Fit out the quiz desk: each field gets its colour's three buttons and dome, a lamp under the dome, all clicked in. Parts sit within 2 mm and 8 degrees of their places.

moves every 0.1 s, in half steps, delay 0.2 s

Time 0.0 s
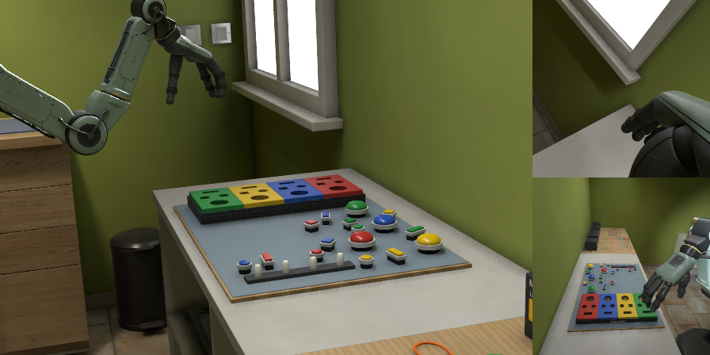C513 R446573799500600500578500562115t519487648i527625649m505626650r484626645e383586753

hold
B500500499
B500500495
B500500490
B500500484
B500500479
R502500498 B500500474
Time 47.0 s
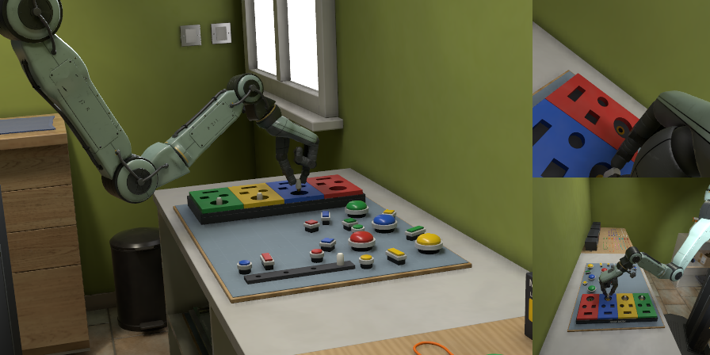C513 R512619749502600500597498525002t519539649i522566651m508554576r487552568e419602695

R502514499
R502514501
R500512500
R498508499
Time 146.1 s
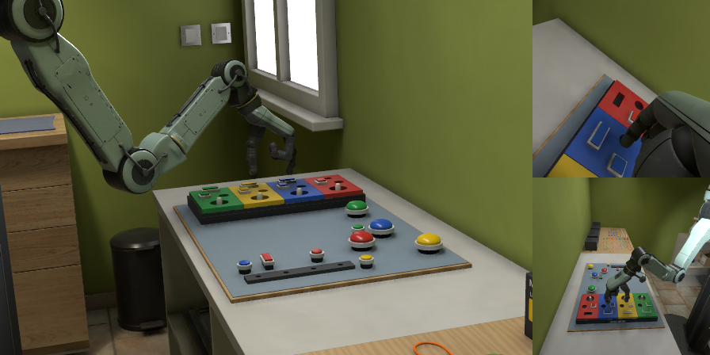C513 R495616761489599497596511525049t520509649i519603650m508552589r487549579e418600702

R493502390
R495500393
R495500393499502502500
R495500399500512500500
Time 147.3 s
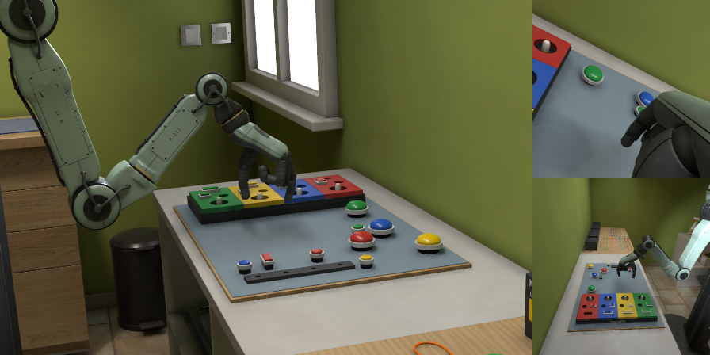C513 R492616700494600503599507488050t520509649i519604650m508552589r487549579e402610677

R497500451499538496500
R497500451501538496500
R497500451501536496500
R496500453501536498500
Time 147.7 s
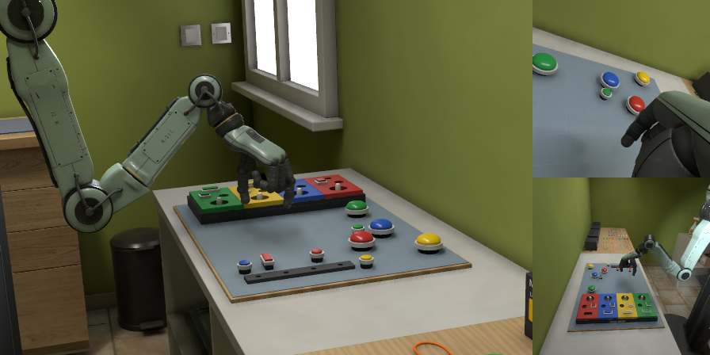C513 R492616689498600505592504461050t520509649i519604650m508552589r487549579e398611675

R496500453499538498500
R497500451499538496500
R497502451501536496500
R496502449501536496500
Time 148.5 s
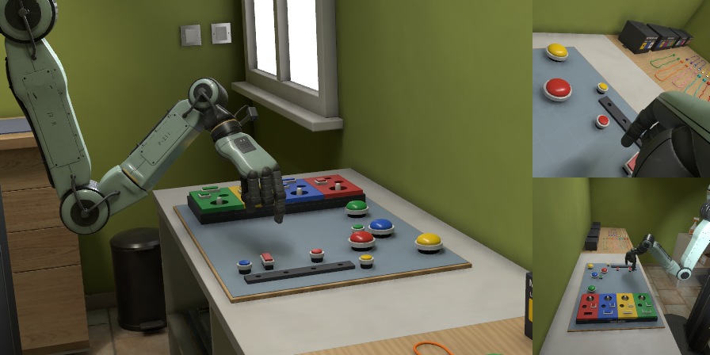C513 R491616666507600506556501417050t520509649i519604650m508552589r487549579e398611673

R495510436501536498500
R496520441501530498500
R498528448499524498500
R498530468499516498500
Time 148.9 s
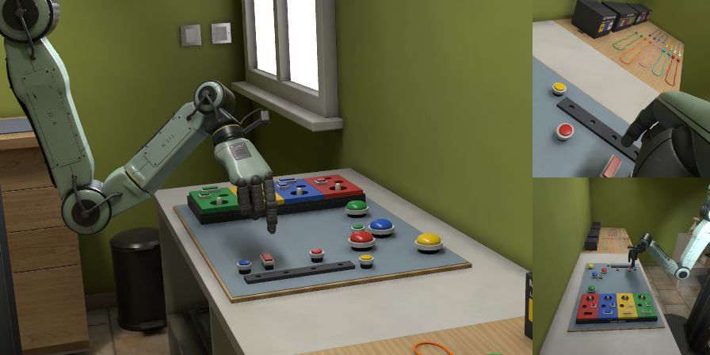C513 R490617653512599505531501405050t520509649i519604650m508552589r487549579e400611672

R497524487
R499514498
hold
hold
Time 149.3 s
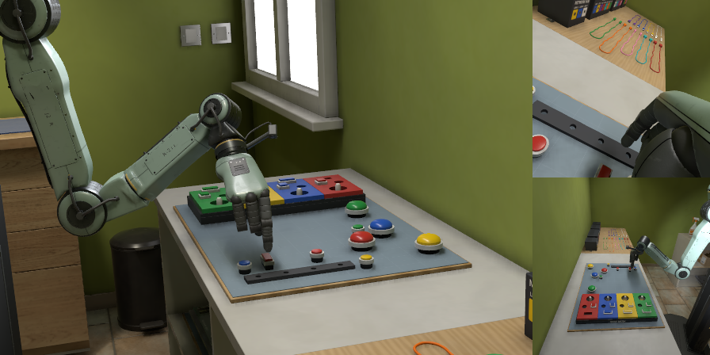C513 R489623645514599504519501402050t520509649i519604650m508552589r487549579e398611670

hold
R502508501t500505500i500497500
R504518501t500506500i500496500
R504524501498500499500t500506500i500496500
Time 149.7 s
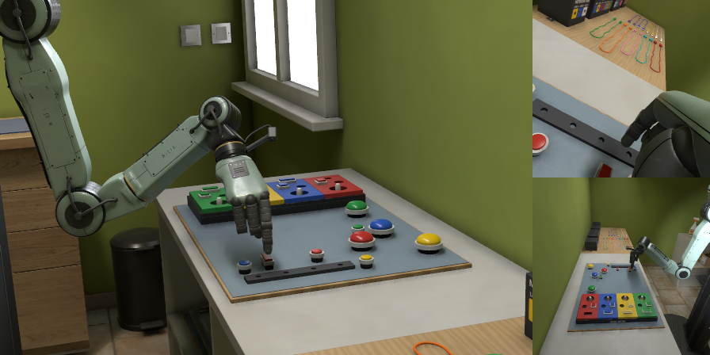C513 R489624645514599503519501402050t520509649i519604650m508552589r487549579e398611670

R503528503t499505500i500495500
R503528503i500495500
R502524501t500504500i500495500
R502518501t500504500i500495500
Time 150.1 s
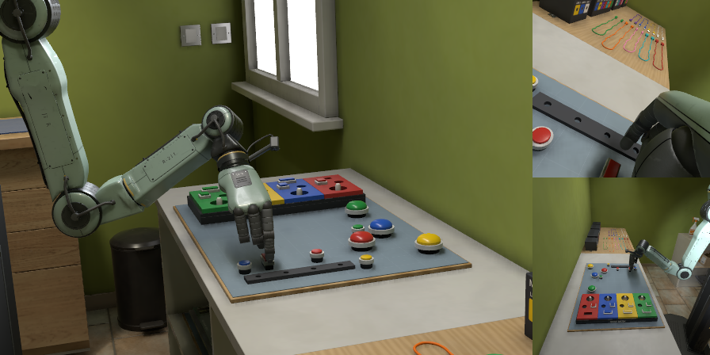C513 R490629646514599502519500402040t519516649i519598650m508552589r487549579e396611671

R502512501i500495500
Rt500504500i500495500
Rt500504500i500495500
Rt500504500i500495500
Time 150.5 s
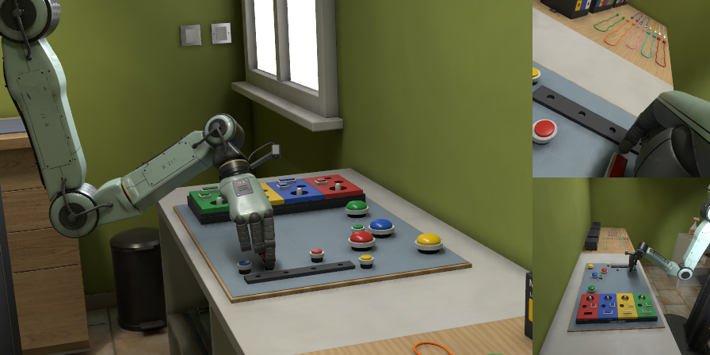C513 R491633646514599502519500402032t519520649i519591650m508552589r487549579e394612671

Rt500504500i500495500
Rt500504500i500494500
Rt500501500i500497500
Rt501506499i501493499m500500499r500500499
Rt501511498i501489498m500500496r500500496
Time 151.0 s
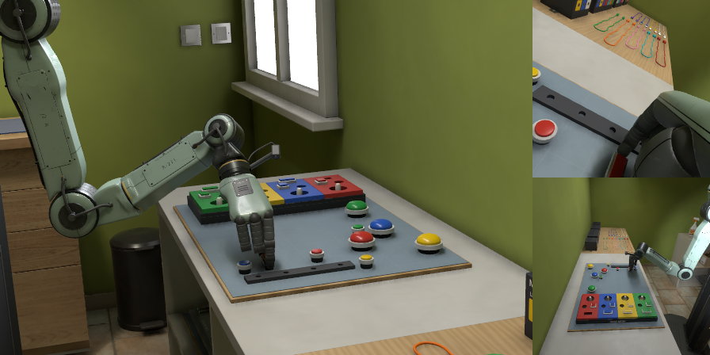C513 R491633646514599502519500402026t519525649i519586650m508552589r487549579e394612671

R500498500t501513497i502487497
R500486500t501515497i502485497m500500496r500500496
R503470505m500500496r500500497
R508450523500498500500m500500496r500500497
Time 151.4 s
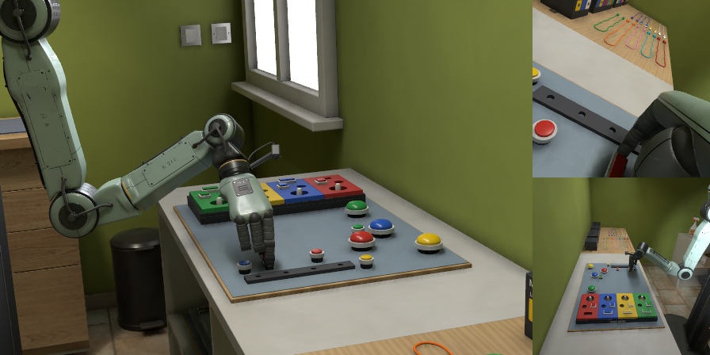C513 R491632646514599502519500402024t519526649i520584650m508552585r487549575e394612671

R512438545500494500500m500500496r500501497
R519446572500486500500
R527464591499478502500m500500496r500501497
R530480600499470502500
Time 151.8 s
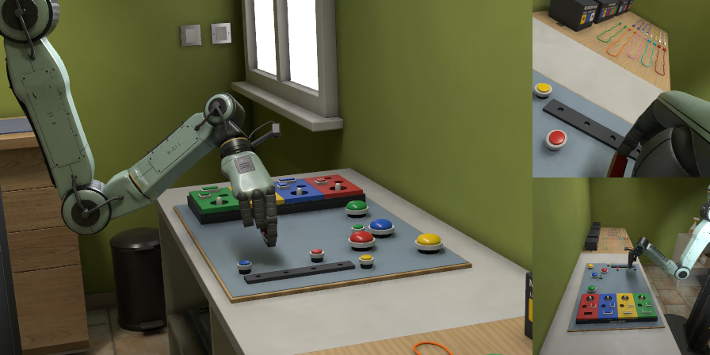C513 R493621653514599503522499402024t519526649i520584650m508552580r487549571e400611672

R530492602502464501500m500501497r500501497
R527498597502462501500
R526500592502462501500
R527500589502462499500
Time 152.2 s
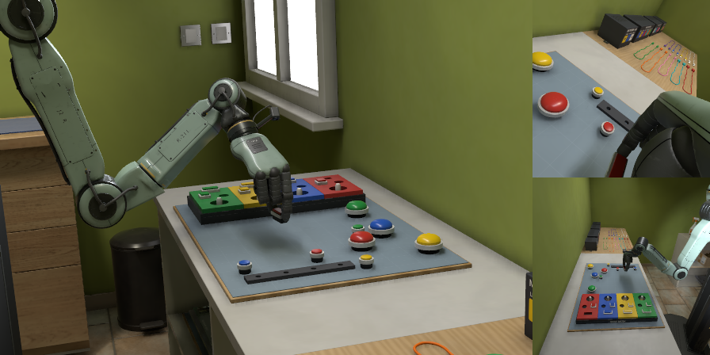C513 R499617675512599505544499410024t519526649i520584650m508553576r487551568e406609677

R526500584502462499500
R523500579502462501500
R524500577502462501500
R524502577502462499500
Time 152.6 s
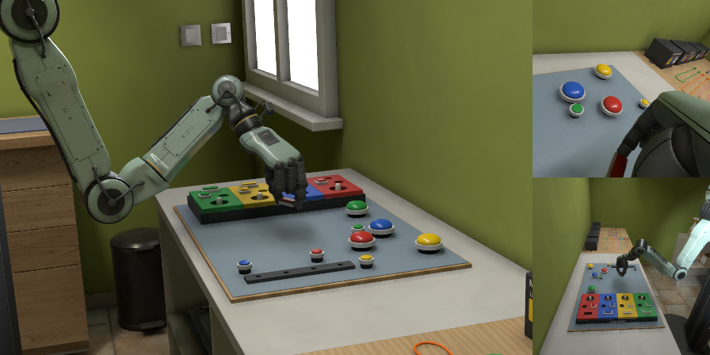C513 R505617694510599508568499426024t519526649i520584650m508553576r487551567e408608681

R522502577502462499500
R522500577502460501500
R524500577502460501500
R526500578502462499500
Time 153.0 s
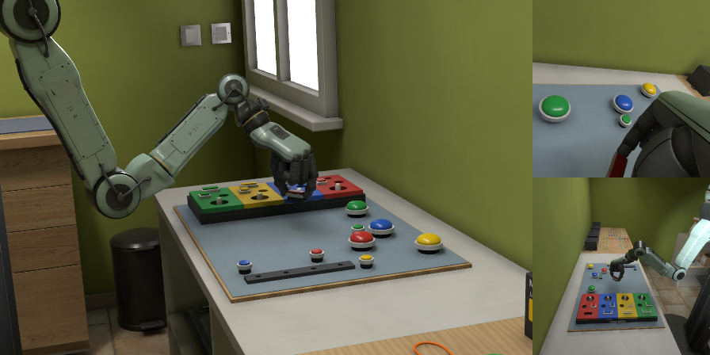C513 R509617712507599511586500449024t519526649i520584650m508553576r487551567e411607685

R525500580502462499500
R525502582502462499500
R524502584502462499500
R526500586502462501500
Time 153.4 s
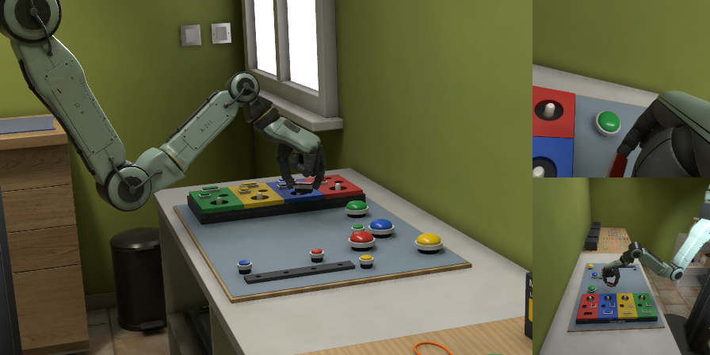C513 R515617729503599513597500476024t519526649i520584650m508553576r487551567e416604689

R528500591502462501500
R531500598502464499500
R532500602502466499500
R531500604502468499500
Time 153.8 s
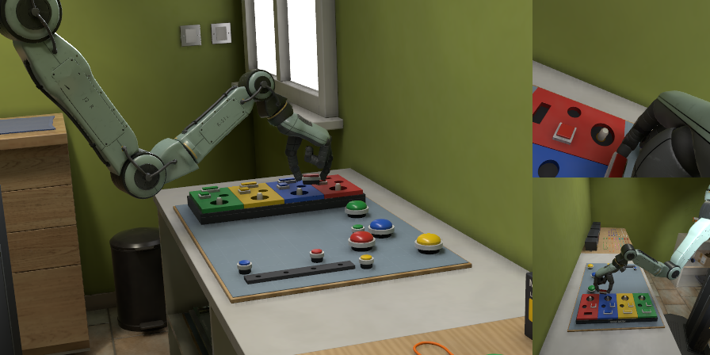C513 R520617749499599513600501504024t519526649i520584650m508553576r487551567e423599695

R530502602502474499500
R527504591502486499500
R523508575
R515514550
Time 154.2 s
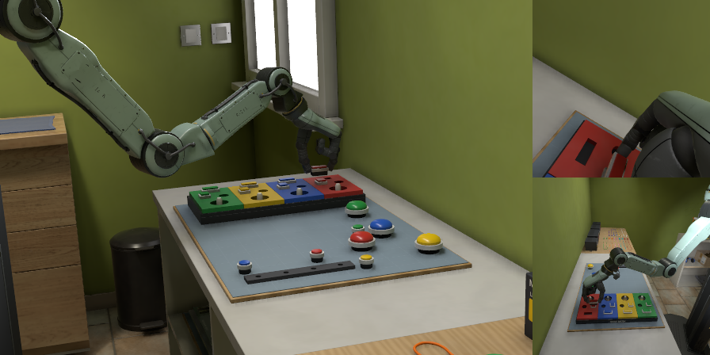C513 R526617772496599513597501526024t519526649i520584650m508553576r487551567e433591705

R509516526
R504510507
hold
hold
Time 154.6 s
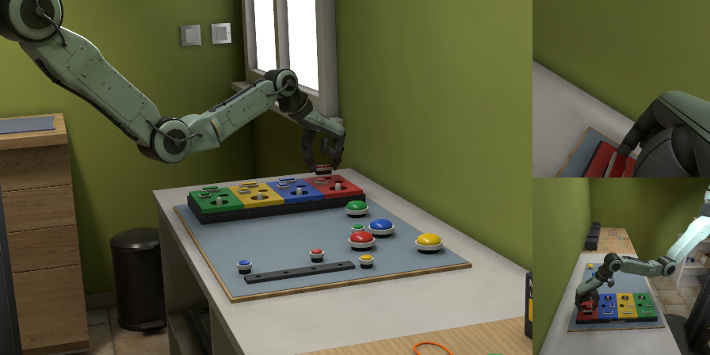C513 R529620781496599513597500526024t519526649i520584650m508553576r487551567e437585712

hold
R500506500
R501508498500502500500
R501510498
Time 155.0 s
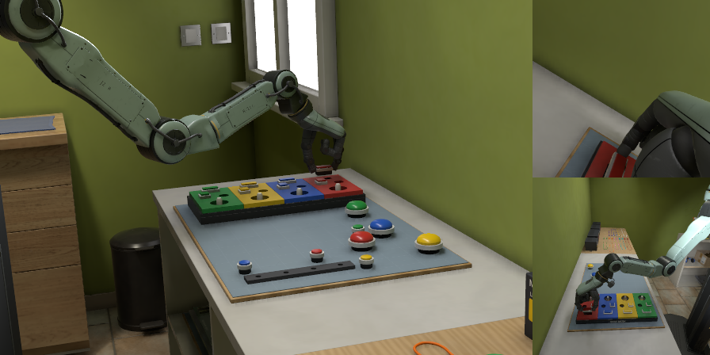C513 R529620781497599514597500526024t519526649i520584650m508553576r487551567e436585711

R500510500
R500510500
R500508500
R500508500
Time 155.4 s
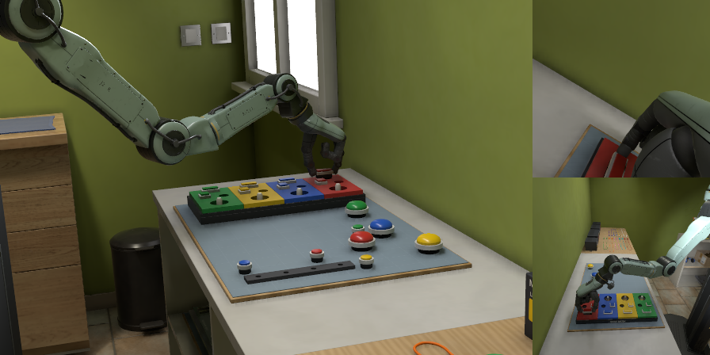C513 R530623781496599514597500525024t519526649i520584650m508553576r487551567e436585711

R500506500
hold
hold
hold
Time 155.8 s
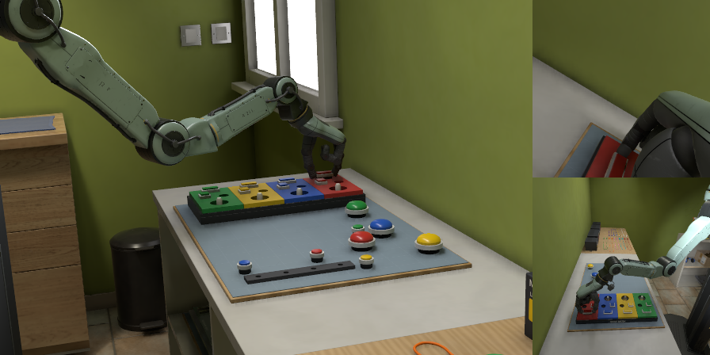C513 R530624781497599514597500525024t519526649i520584650m508553576r487551567e436586711

R500500500t501511499i502489498m500501500r500501500
R500502500t500503500i500496500m500501500
Rt500499500i500501500m500499500r500499500
Rm500499500r500499500
hold
